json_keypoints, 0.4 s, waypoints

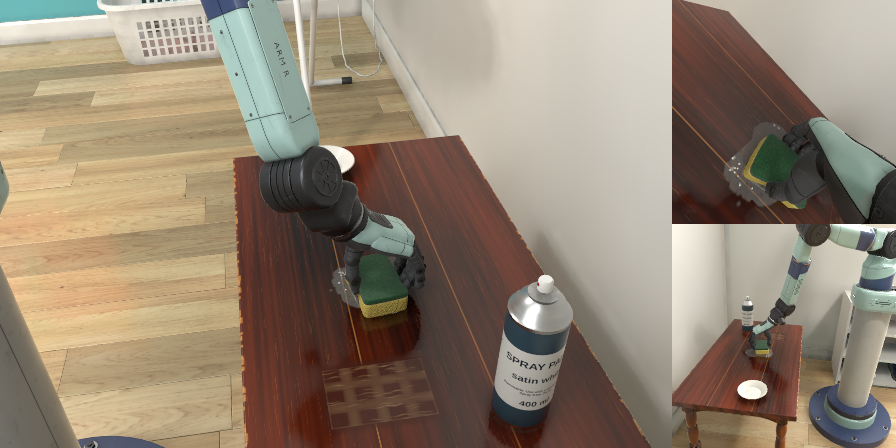R 529 111 471, 0 0 -100, 97 25 0, 49, tips 16 11 125, 21 75 126, 4 74 125, -13 70 122, -28 85 109. Camera 382 -581 1095, 10 80 -60, 99 -15 -3
{"arm": {"points": [529.6, 110.4, 591.1, 495.8, 102.4, 471.2, 562.5, 119.3, 471.0], "thumb": [15.8, 10.6, 124.8], "index": [21.0, 75.1, 126.1], "middle": [4.0, 73.8, 125.4], "ring": [-12.9, 70.4, 121.7], "little": [-27.8, 85.3, 109.1]}}

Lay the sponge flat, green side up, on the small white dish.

{"arm": {"points": [576.1, 120.5, 591.5, 550.1, 114.4, 471.6, 601.9, 127.6, 471.5], "thumb": [15.0, 17.6, 124.9], "index": [21.0, 72.4, 125.6], "middle": [4.1, 72.8, 125.2], "ring": [-12.7, 68.2, 121.3], "little": [-27.8, 85.3, 109.0]}}
